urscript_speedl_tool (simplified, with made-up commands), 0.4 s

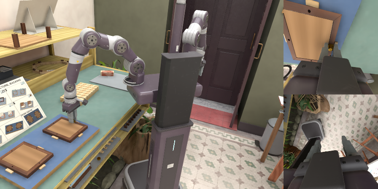R 470 614 1578, 1 100 1, 93 -1 36, 71. L -357 730 1039, 1 100 0, 39 -1 92, 19. Base. Camera 786, 3 46 89, 100 -6 0

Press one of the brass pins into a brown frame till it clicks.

right: speedl(in_tool([0.000, -0.002, -0.001, 0.00, 0.00, 0.00]), a=5)
right: rq_move(62)
left: speedl(in_tool([0.001, 0.000, -0.068, 0.00, 0.00, 0.00]), a=5)
left: rq_move(202)
set_base([0.000, 0.000, 0.000])
